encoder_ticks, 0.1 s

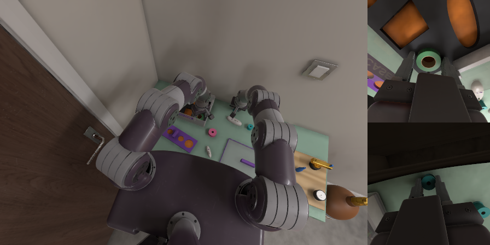R joints -4 90 10 47 -10 18 20, 612 -166 805, 28 -3 -96, -13 -99 -1, 30. L joints -18 77 26 50 0 27 55, 496 44 806, 0 0 -100, 61 -79 0, 62. Torso joints 864. Base. Camera 5 15 1718, 42 11 -90, 25 -97 0
2007,3067,2162,2581,1939,2249,2277,30,1840,2920,2340,2622,2052,2356,2679,62,864,0,0,2048

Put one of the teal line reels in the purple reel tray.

2007,3053,2169,2593,1938,2242,2278,20,1839,2910,2343,2629,2052,2357,2680,62,864,0,0,2048
